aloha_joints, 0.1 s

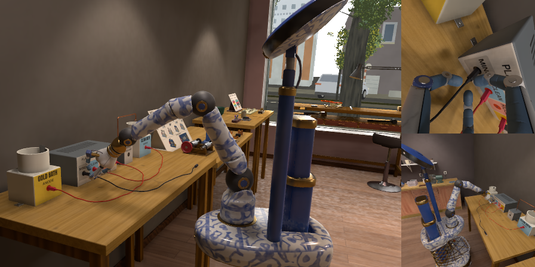R joints -13 23 -17 102 -24 14 98, 678 -61 916, 67 -22 -71, 7 -93 36, 24, tips 0 -20 133, 17 10 133, -17 10 133. Torso joints 383. Base. Camera 207 1230 1374, 1 -98 -20, -100 -2 4
[-0.230, 0.394, -0.304, 1.778, -0.418, 0.247, 1.716, 0.17, 0.000, -0.020, 0.133, 0.017, 0.010, 0.133, -0.017, 0.010, 0.133, 0.383, 0.000, 0.000, 0.000]

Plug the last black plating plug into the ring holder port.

[-0.385, 0.357, -0.456, 1.804, -0.470, 0.327, 1.871, 0.17, 0.000, -0.021, 0.132, 0.017, 0.010, 0.133, -0.017, 0.010, 0.132, 0.383, 0.000, 0.000, 0.000]
